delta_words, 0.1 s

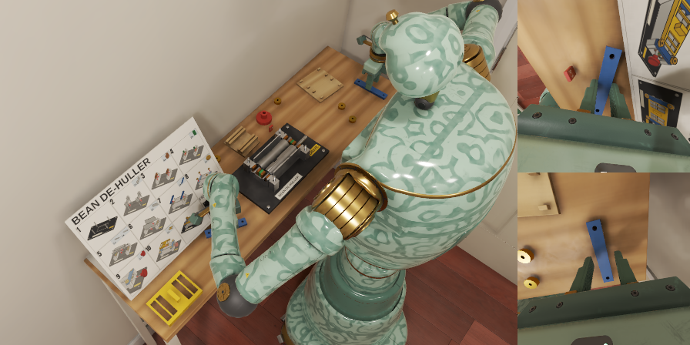R 398 1252 1203, 1 100 1, 63 -1 78, 36. L -91 1269 654, 0 100 1, -36 -1 93, 21. Base. Camera 1286, 0 83 55, 100 0 0

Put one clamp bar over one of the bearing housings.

L up 15 cw 3 close 5 B500500500
